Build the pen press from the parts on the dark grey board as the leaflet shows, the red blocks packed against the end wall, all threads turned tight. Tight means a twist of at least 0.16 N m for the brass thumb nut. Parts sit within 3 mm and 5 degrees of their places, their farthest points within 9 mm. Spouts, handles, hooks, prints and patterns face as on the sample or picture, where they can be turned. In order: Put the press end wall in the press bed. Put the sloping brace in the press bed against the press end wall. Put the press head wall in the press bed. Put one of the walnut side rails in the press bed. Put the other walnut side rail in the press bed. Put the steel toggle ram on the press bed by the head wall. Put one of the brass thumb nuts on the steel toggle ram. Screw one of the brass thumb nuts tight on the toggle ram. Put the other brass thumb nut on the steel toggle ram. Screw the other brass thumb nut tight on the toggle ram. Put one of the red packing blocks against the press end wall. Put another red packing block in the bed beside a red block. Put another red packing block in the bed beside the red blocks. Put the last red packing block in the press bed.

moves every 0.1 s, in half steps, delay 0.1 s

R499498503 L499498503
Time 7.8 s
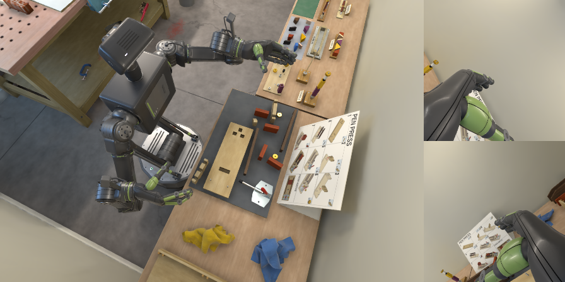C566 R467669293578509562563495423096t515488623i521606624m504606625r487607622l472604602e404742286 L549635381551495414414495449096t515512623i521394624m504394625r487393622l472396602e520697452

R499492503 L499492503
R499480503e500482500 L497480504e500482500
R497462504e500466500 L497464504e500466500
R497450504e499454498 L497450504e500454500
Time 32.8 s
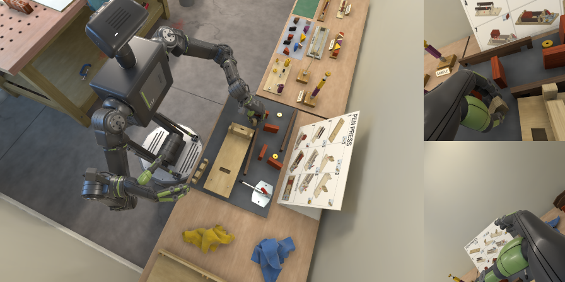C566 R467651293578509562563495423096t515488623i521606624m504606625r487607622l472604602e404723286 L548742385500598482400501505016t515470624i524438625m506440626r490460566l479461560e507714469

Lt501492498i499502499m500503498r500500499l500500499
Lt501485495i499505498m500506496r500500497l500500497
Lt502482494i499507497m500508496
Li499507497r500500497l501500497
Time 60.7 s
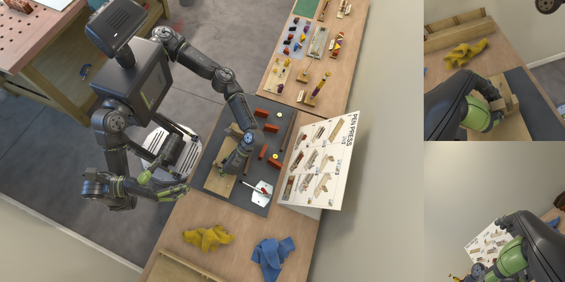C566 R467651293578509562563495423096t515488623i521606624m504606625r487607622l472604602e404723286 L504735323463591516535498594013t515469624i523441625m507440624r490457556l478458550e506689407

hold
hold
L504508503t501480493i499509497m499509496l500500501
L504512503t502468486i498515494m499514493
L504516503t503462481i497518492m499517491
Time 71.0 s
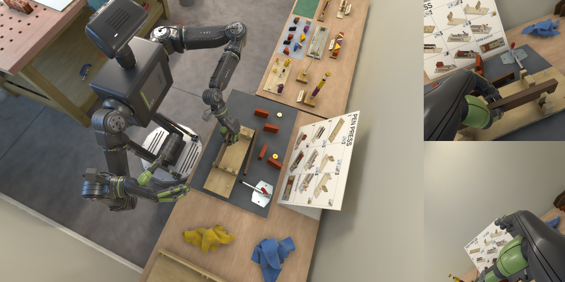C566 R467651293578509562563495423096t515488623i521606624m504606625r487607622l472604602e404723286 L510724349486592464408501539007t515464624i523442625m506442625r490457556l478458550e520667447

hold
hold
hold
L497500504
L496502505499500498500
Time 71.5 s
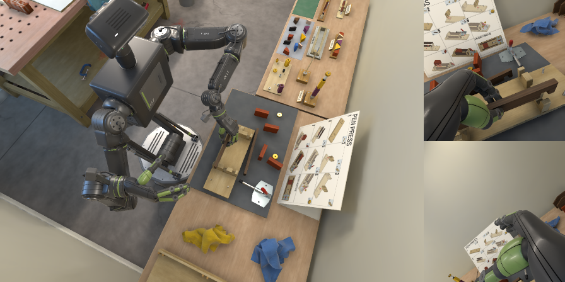C566 R467651293578509562563495423096t515488623i521606624m504606625r487607622l472604602e404723286 L509726349486592464408501539007t515464624i523442625m506442625r490457556l478458550e520668446

L496504505
L496504505497498499500
hold
L497500504499500498500
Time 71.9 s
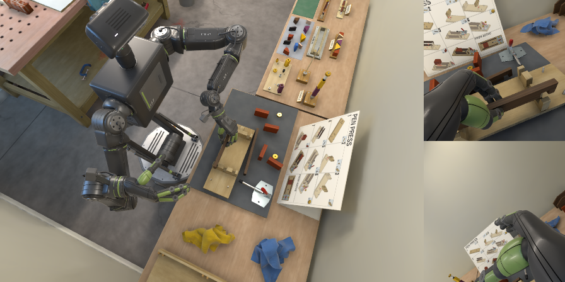C566 R467651293578509562563495423096t515488623i521606624m504606625r487607622l472604602e404723286 L508727349487592463408502538007t515464624i523442625m506442625r490457556l478458550e520669446

L499498503
hold
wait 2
L499500503
L499508503
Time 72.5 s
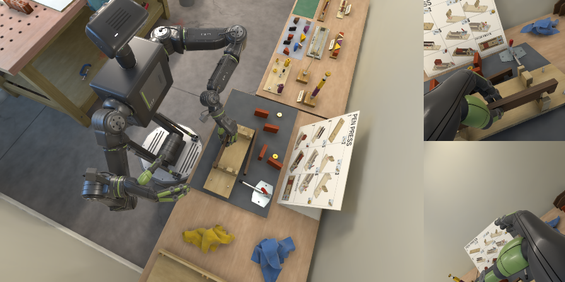C566 R467651293578509562563495423096t515488623i521606624m504606625r487607622l472604602e404723286 L508727349488592463408503539007t515464624i523442625m506442625r490457556l478458550e520670446

L499514503
L499518503
L499516503e500506496
L499510503
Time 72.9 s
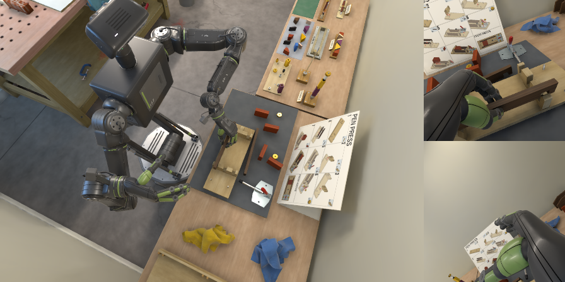C566 R467651293578509563563495423096t515488623i521606624m504606625r487607622l472604602e404723286 L508731349488592463408503539007t515464624i523442625m506442625r490457556l478458550e520672446

hold
hold
hold
L499502503t502480492i498511496m500509496r500500501l501500501
L499508503t504468484i497517492m499515492r500501501
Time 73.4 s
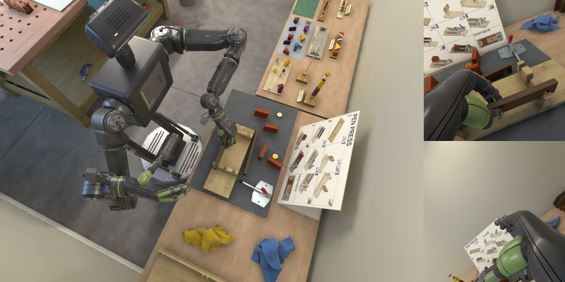C566 R467651293578509562563495423096t515488623i521606624m504606625r487607622l472604602e404723286 L508732349488592463408503539007t515464624i523442625m506442625r490457556l478458550e520672446

L499512503t505462479i497521490m499518490
L499510503m499519490
hold
L499500503i504522490r499499499
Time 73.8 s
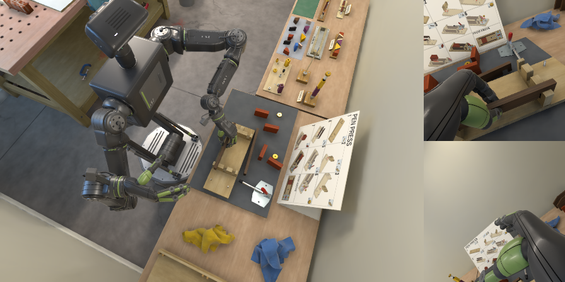C566 R467651293578509562563495423096t515488623i521606624m504606625r487607622l472604602e404723286 L508734349488592463408503539005t513463624i516442625m504442625r490457557l479458551e520674446

hold
hold
L497504499
L498510496
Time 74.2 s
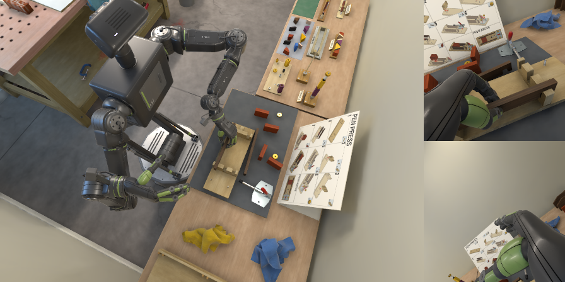C566 R467651293578509562563495423096t515488623i521606624m504606625r487607622l472604602e404723286 L509735349488592463408503539005t514463624i519442625m506442625r490457556l478458551e520674446

L499512498
L499512503
L498512501
L500512500
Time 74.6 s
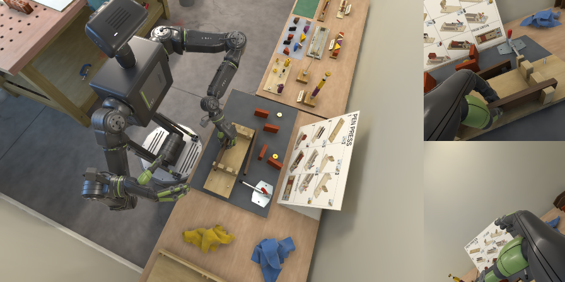C566 R467651293578509562563495423096t515488623i521606624m504606625r487607622l472604602e404723286 L508737349488592463408503538005t514463624i519442625m506442625r489457556l478458551e520676445

L500512500
L498512501
hold
L498506501t504463480
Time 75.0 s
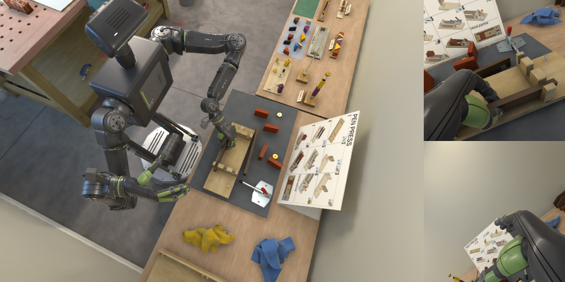C566 R467651293578509563563495423096t515488623i521606624m504606625r487607622l472604602e404723286 L508740349488592463408503538005t514463624i519443625m506442625r489457556l478458551e520678445

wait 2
L498512501
L498516501
L499522503e500510500
L498526501e500508496
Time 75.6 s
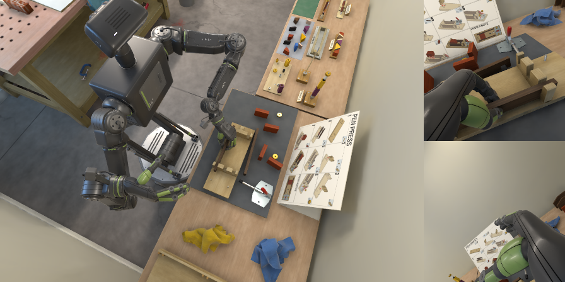C566 R467651293578509562563495423096t515488623i521606624m504606625r487607622l472604602e404723286 L508740349488592463408504538005t514463624i519443625m506442625r489457556l478458551e520679445

L498526501t506462478i501520491
hold
hold
L499512503501500502500t504470486i502516493m499514493
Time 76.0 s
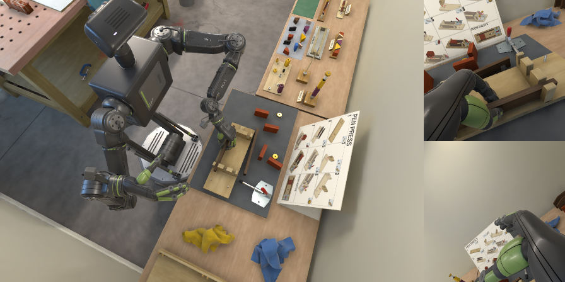C566 R467650293578509562563495423096t515488623i521606624m504606625r487607622l472604602e404723286 L508740349489592462408505538005t514463624i518443625m506443624r489457556l478458551e520679445

L499500503500500500500t501489497i502505498m500505498
L501498502t500501500i499499500m500499500
Lt500503500i498497500m500497500
Lt500504499i498495500m500495500
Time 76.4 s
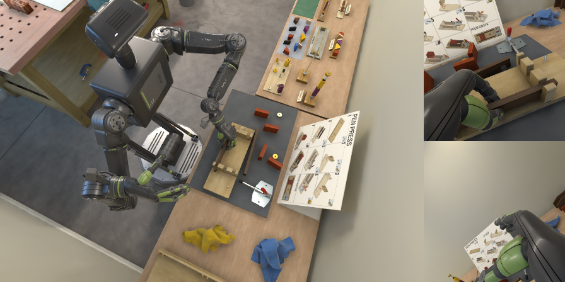C566 R467651293578509562563495423096t515488623i521606624m504606625r487607622l472604602e404723286 L509740349489592462408504539009t514465624i518441625m506441625r489457556l478458551e520679445

L499498503t500511500i501490501m500490501r500502503l500502502
L500490504t501511500r500501503l500501503
L500482509t501507500i504495500r500502506l501502506
L502466512t500501501i503498500r500501503l500500504
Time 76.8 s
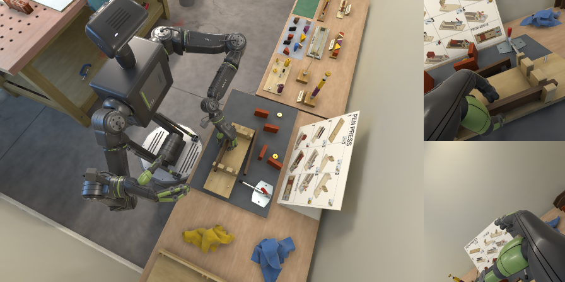C566 R467651293578509562563495423096t515488623i521606624m504606625r487607622l472604602e404723286 L509739349489592462408504539029t515476624i519432626m506432626r490458559l478459554e520678445

Re500498500 L505450518i503499500r500500502l500500503e501464520
L505438522i502499500r500500502l500500502e501452529
L506430524e499452532
L504426516i501500500r500500502e497450524
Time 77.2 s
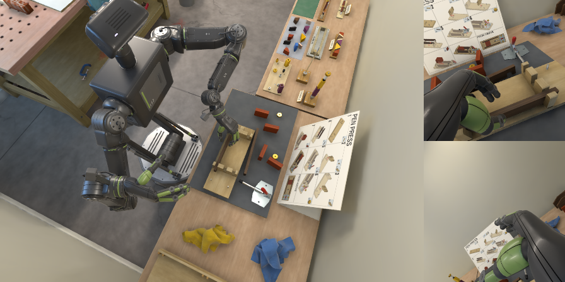C566 R467651293578509563563495423096t515488623i521606624m504606625r487607622l472604602e404723286 L510728353489592462408505539030t515476625i523431625m506431626r490459563l478460558e520671450

L501430506r500500502l501500501
L498454501
L498484501l501501501
Lr500501501
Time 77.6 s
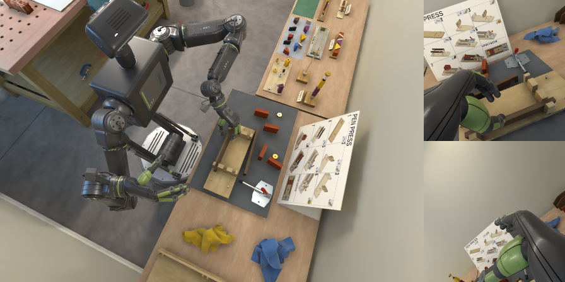C566 R467651293578509562563495423096t515488623i521606624m504606625r487607622l472604602e404723286 L510717354489592462408505539030t515476625i524431625m506431626r490459565l479460559e520663453

hold
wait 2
B500499497
B501494487
B502487473
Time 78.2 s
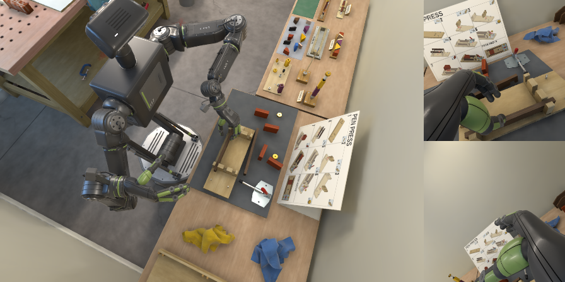C566 R467651293578509562563495422096t515488623i521606624m504606625r487607622l472604602e404723286 L510717354488592462408505539030t515476625i524431625m506431626r490460566l479461560e520663453

B503481458
B503476446
L496498498 B504472437
B504469432
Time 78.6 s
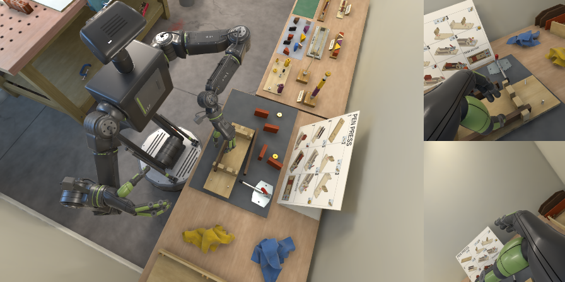C566 R456650283583509555555495417096t515488623i521606624m504606625r487607622l472604602e388723280 L504717339485592463412505547030t515476625i524431625m506431626r490460566l479461560e523663432

B504467427
B503466426
B503468429
B503470434
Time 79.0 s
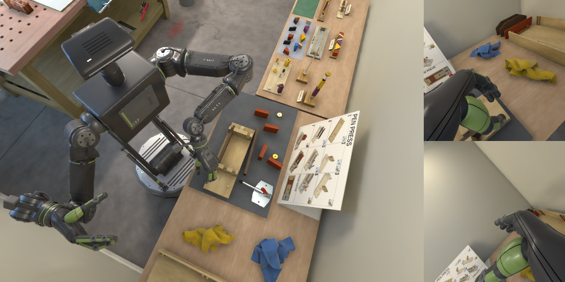C566 R420651260594509534534495406096t515488623i521606624m504606625r487607622l472604602e358723274 L481717304477592468426504567030t515476625i524431625m506431626r490460566l479461560e522663394

B503474443
B503479453
B503485465
B502491479
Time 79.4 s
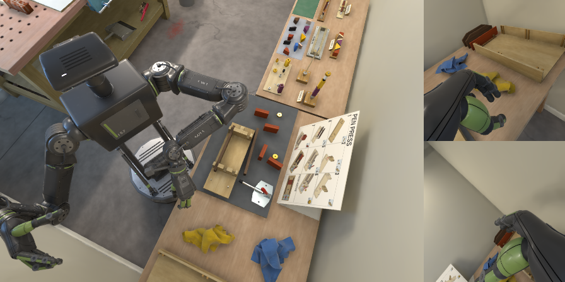C566 R391651250598509516517495402096t515488623i521606624m504606625r487607622l472604602e333723275 L458717282472592473439505579030t515476625i524431625m506431626r490460566l479461560e515663364

hold
hold
hold
hold
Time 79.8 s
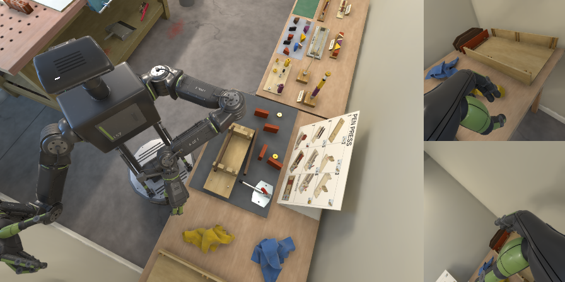C566 R385651248599509513513495401096t515488623i521606624m504606625r487607622l472604602e327723275 L454717278470592474442505581030t515476625i524431625m506431626r490460566l479461560e513663358

hold
hold
hold
hold
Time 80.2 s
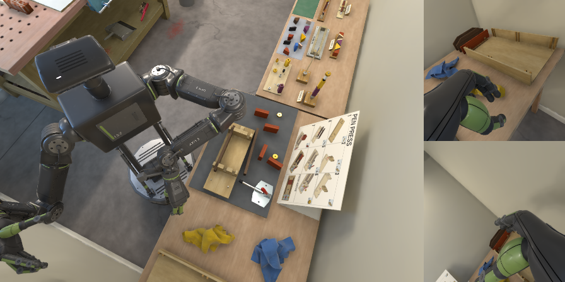C566 R385651248599509513513495401096t515488623i521606624m504606625r487607622l472604602e328723275 L453717278471592474442504581030t515476625i524431625m506431626r490460566l479461560e513663357

hold
E511502
E535508
E568515
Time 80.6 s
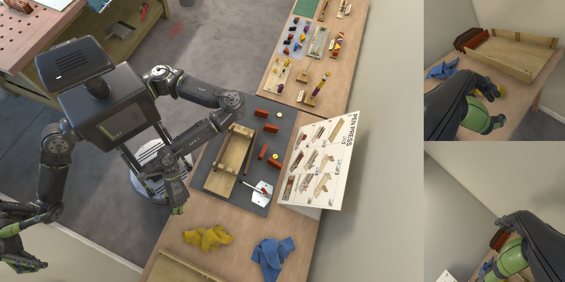C566 R385651248599509513513495401096t515488623i521606624m504606625r487607622l472604602e328723275 L454717278470592474442505581030t515476625i524431625m506431626r490460566l479461560e513663358

E601522
R500498503 E626527
L500498503 E637529
E634529
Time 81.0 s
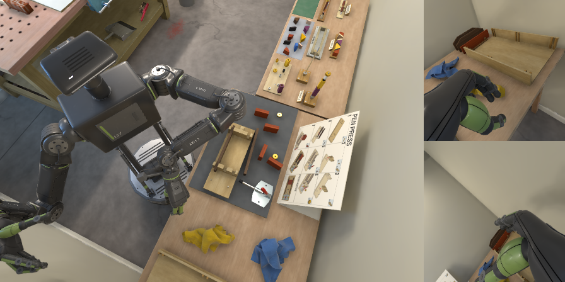C566 R385651248599509513513495401096t515488623i521606624m504606625r487607622l472604602e328723275 L453717278470592474442505581030t515476625i524431625m506431626r490460566l479461560e513663358

E617526
E588519
E552511
hold
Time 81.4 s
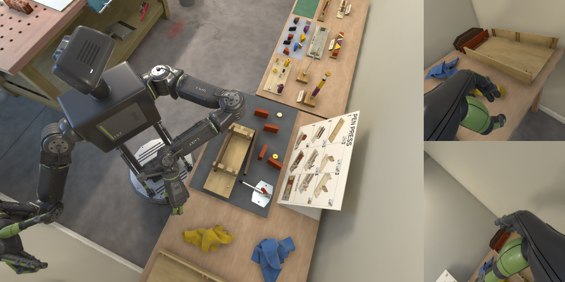C566 R385651248599509513513495401096t515488623i521606624m504606625r487607622l472604602e328723275 L453717278470592474442505581030t515476625i524431625m506431626r490460566l479461560e513663357

hold
hold
hold
hold
hold
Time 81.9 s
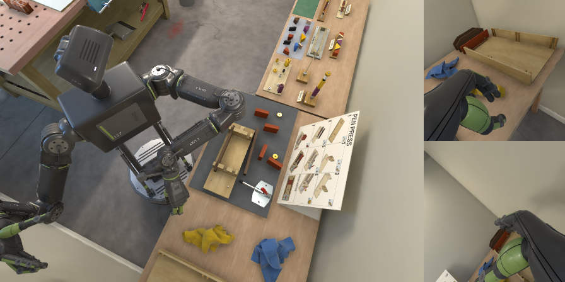C566 R385651248599509513513495401096t515488623i521606624m504606625r487607622l472604602e328723275 L453717278470592474442505581030t515476625i524431625m506431626r490460566l479461560e513663357

L525494523500506500500t500497500m500501500
L552490542502514498500t501491498i500503499m500504498r500500499l500500499
L568492555504528496500t500497500i500503500m500503500r501500500l500499500
L570498557506542494500t501492498i500504499m500504499r500500499l500500499e533490609
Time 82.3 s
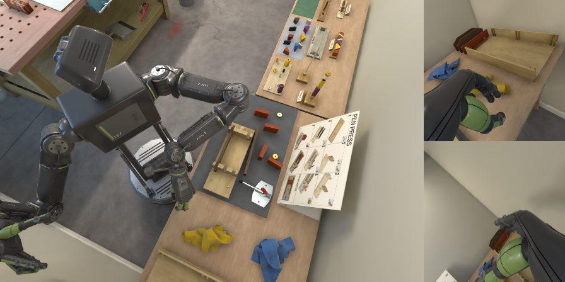C566 R385651248599509513513495401096t515488623i521606624m504606625r487607622l472604602e328723275 L460716283470592477448504585022t515470624i524432625m506433625r490460565l479461559e517663365

L566500553504552492500t500502501i500501501m500500501r500500501l500500501e522488603
L562500547504556490500t500503500
L556500544502554488500
L554500540502552488500
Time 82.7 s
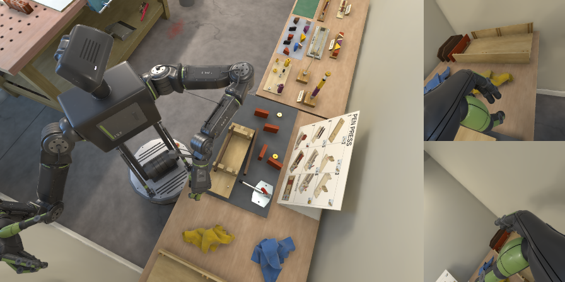C566 R385651248599509513513495401096t515488623i521606624m504606625r487607622l472604602e328723276 L475716295470595492484503599022t515471624i524434626m506434625r490460566l478461560e522661387

L552500542502554490500l500500499
L552502544500554490500
L552502546498556488500
L554502548498558488500
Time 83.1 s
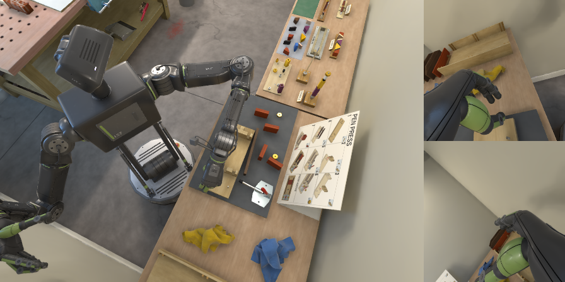C566 R385651248599509513513495401096t515488623i521606624m504606625r487607622l472604602e328723276 L486717304476597502522503597023t515472624i524434626m506434626r490460566l478461559e523664398

L554504548498558490500
L554504548496558490500
L554504548494558490500
L556504548494558490500e500506502
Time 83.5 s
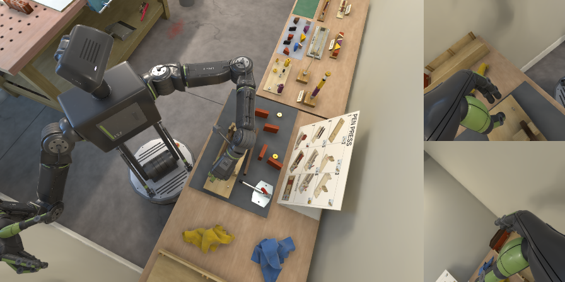C566 R385651248599509513513495401096t515488623i521606624m504606625r487607622l472604602e328723276 L499718314486599507561503579023t515472624i524434626m506434626r490460566l478461559e524669402

L556504548492558490500e500502500
L556504550492558490500e500504500
L554504550492556492500e500502498
L556504548490556494500
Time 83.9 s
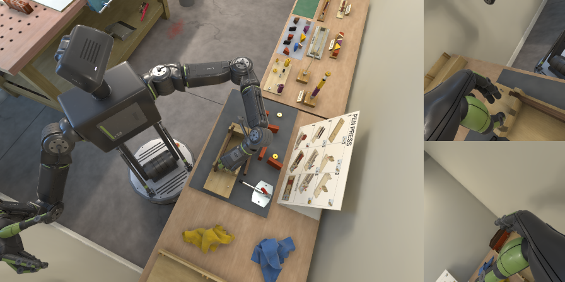C566 R385651248599509513513495401096t515488623i521606624m504606625r487607622l472604602e328723275 L511719325495600504588502547023t515472624i524434626m506434626r490460566l478461559e524671403

L556506548490558496500
L556508550490558496500
L558510550490556496500
L558512550490556496500
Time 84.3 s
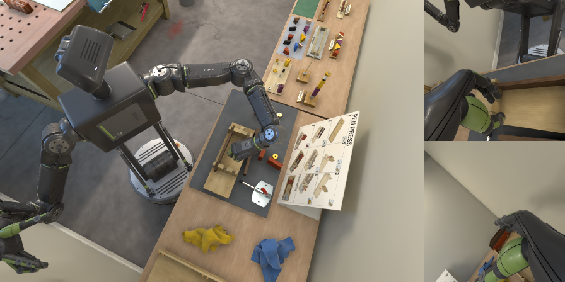C566 R385651248599509513513495401096t515488623i521606624m504606625r487607622l472604602e327723275 L524721335498600497600502506023t515472624i524434626m506434626r490460566l478461559e524672402

L562516551492550498500
L564520553494540498500e502500490
L556526546496528500500
L541530532498514498500
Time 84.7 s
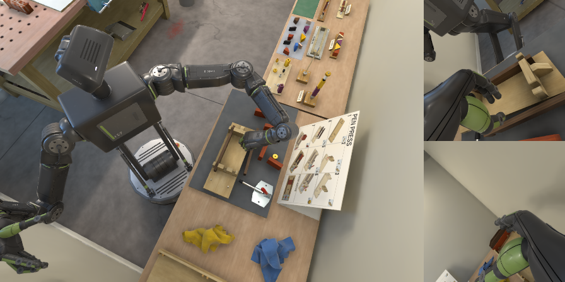C566 R385651248599509513513495401096t515488623i521606624m504606625r487607622l472604602e328723275 L538725346496600491596501473023t515472624i524434626m506434626r490460566l478461559e524673401

L521524517500506498500
L506508508
hold
hold
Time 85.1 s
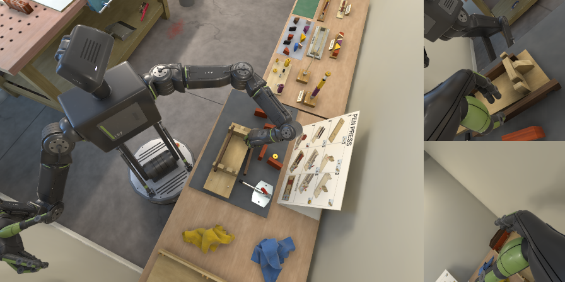C566 R385651248599509513513495401096t515488623i521606624m504606625r487607622l472604602e328723275 L542729349496600491595501468023t515472624i524434626m506434626r490460566l478461559e524674400

hold
hold
L498498498
hold
hold
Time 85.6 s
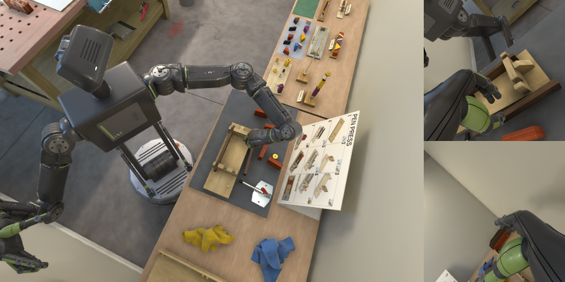C566 R385651248599509513513495401096t515488623i521606624m504606625r487607622l472604602e328723275 L542729348496600491595501468023t515472624i524434626m506434626r490460566l478461559e524674400

hold
L496518498
L496540496
L496550494498500498500
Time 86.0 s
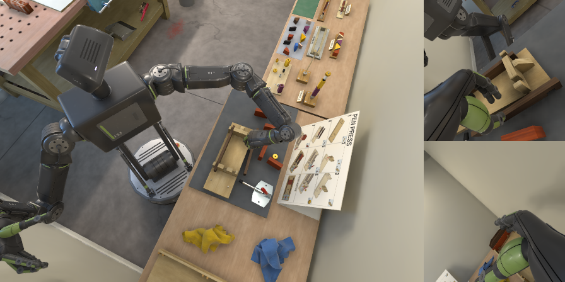C566 R385651248599509513513495401096t515488623i521606624m504606625r487607622l472604602e328723275 L541732348496600491595501468023t515472624i524434626m506434626r490460566l478461559e524675400

L496548494
L494540496
L496530496
L498514498
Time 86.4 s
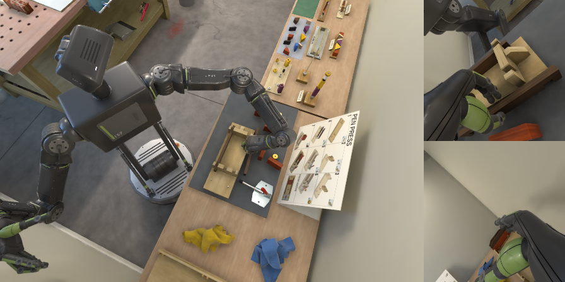C566 R385651248599509513513495401096t515488623i521606624m504606625r487607622l472604602e328723275 L541742347497600491595500468023t515472624i524434626m506434626r490460566l478461559e524679398

hold
L498498502
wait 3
Lt500496501i500507500m500505500
hold
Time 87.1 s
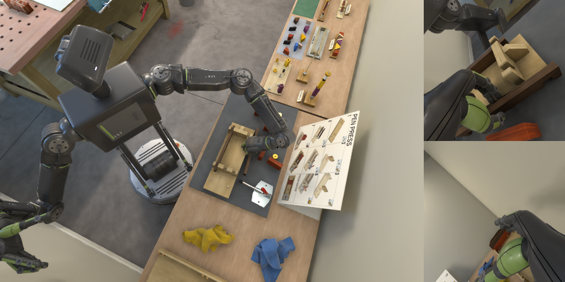C566 R385651248599509513513495401096t515488623i521606624m504606625r487607622l472604602e328723275 L541743346497599490595500468023t515472624i524434626m506434626r490460566l478461559e524680398

Lt500495500i500508499m500506500
Lt500494499i500507499m500506499
Lt500494500i500506500m500506500
Lt500500499i500501500m500505500
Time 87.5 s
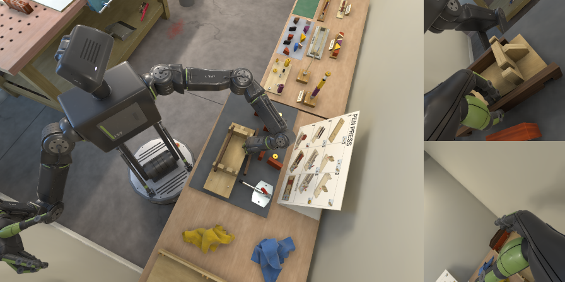C566 R385651248599509513513495401096t515488623i521606624m504606625r487607622l472604602e328723275 L541743346497599490595500468010t515467625i524443626m506442625r490460566l478461559e524680397

Lt500496499i499502499m500501499
Lt501489496i499505497m500503497r500500498l501500499
Lt502482494i498508497m500505496r500500497l501500497
Lt502482494i498509497m500507497r500500497
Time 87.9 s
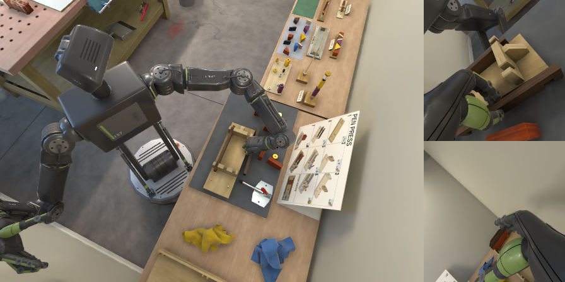C566 R385651248599509513513495401096t515488623i521606624m504606625r487607622l472604602e328723275 L541743346497599490595500468008t515466624i524444625m506443625r490460565l479461559e524680397

Lr500500497l501500497
Lr500500497
Lr500500497l501499498
Lr500500497l500500498
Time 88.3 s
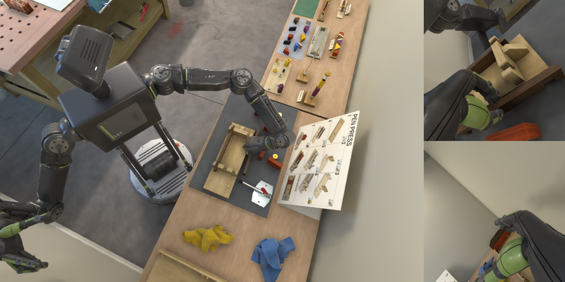C566 R385651248599509513513495401096t515488623i521606624m504606625r487607622l472604602e328723275 L541743346497599490595500468007t515466624i524444626m507443625r490460561l479461555e524680398

L498484502
L498460500r500499497l500500498e500480506
L498432500e502468506
L498412500500502500500
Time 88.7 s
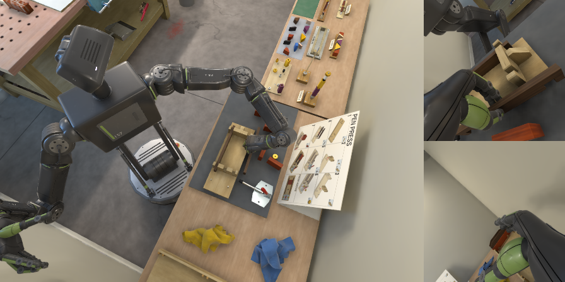C566 R385651248599509513513495401096t515488623i521606624m504606625r487607622l472604602e328723275 L541738346497599490595500468007t515466624i524444626m507443625r490460558l479461553e524678398

L482410495500506500500m499508496r499499499l500499499
L455424482500510500500
L441452474500510500500
L441482474500508500500r500499499l500499499
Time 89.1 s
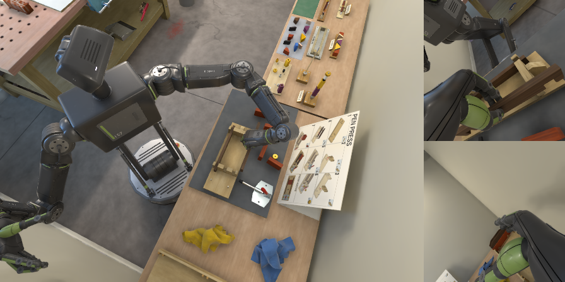C566 R385651248599509513513495401096t515488623i521606624m504606625r487607622l472604602e327723275 L535721344497599490593500463007t515466624i524444626m506443625r490459557l479460552e524672400

L457510484
L482528495
L496526500
L500512502
